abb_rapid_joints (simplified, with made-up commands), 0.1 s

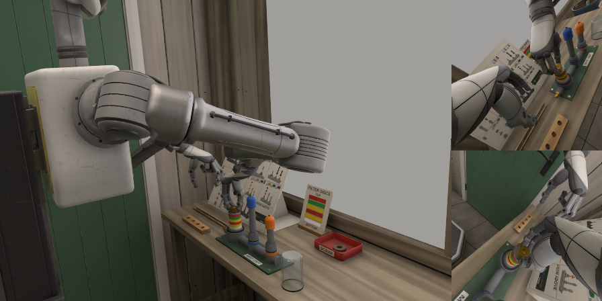R joints 67 26 -80 101 78 -47 -15, 520 114 130, 0 -3 -100, -17 99 -3, 22, tips 15 32 134, 26 71 135, 7 69 135, -11 44 63. L joints 4 37 -12 137 38 -83 10, 498 266 182, 5 -3 -100, -87 50 -5, 59, tips 12 -13 134, 26 -88 135, 7 -88 136, -11 -44 71. Torso joints 797. Base. Camera -111 -901 585, 50 84 -21, 85 -53 -7
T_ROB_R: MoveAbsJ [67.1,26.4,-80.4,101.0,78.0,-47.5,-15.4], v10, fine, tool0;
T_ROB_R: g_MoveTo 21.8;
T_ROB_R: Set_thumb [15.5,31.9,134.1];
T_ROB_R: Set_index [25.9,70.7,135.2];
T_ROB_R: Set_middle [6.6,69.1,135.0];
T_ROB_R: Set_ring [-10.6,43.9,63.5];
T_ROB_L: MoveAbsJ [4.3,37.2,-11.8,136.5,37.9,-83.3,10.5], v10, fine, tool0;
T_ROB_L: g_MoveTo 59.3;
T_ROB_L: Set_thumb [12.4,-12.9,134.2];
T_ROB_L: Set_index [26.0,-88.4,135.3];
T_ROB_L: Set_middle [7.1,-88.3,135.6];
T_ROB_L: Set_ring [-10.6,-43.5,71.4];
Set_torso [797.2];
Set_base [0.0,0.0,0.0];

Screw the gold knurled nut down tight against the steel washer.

T_ROB_R: MoveAbsJ [57.7,26.4,-77.3,108.1,47.2,-53.2,21.8], v400, fine, tool0;
T_ROB_R: g_MoveTo 6.9;
T_ROB_R: Set_thumb [16.7,47.8,129.3];
T_ROB_R: Set_index [24.6,63.2,133.3];
T_ROB_R: Set_middle [6.4,62.2,132.6];
T_ROB_R: Set_ring [-10.6,44.5,61.5];
T_ROB_L: MoveAbsJ [4.4,37.2,-11.8,136.6,37.9,-83.4,10.5], v10, fine, tool0;
T_ROB_L: Set_thumb [12.7,-12.6,134.2];
T_ROB_L: Set_index [26.0,-88.6,135.3];
T_ROB_L: Set_middle [7.1,-88.5,135.6];
T_ROB_L: Set_ring [-10.6,-43.3,70.8];
Set_base [0.1,-0.1,0.0];
